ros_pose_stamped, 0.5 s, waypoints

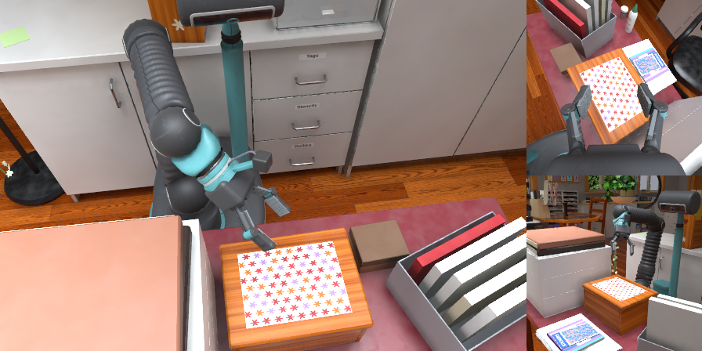R 388 192 880, 44 62 -65, 88 -44 18, 71. Camera 740 131 1523, -58 7 -81, 13 99 -1
pose: {position: {x: 0.3880, y: 0.1923, z: 0.8799}, orientation: {x: -0.753, y: -0.506, z: -0.394, w: 0.148}}
gripper: {position: 0.0713}

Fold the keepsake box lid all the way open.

pose: {position: {x: 0.3538, y: 0.2023, z: 0.8421}, orientation: {x: -0.733, y: -0.585, z: -0.348, w: -0.004}}
gripper: {position: 0.0653}
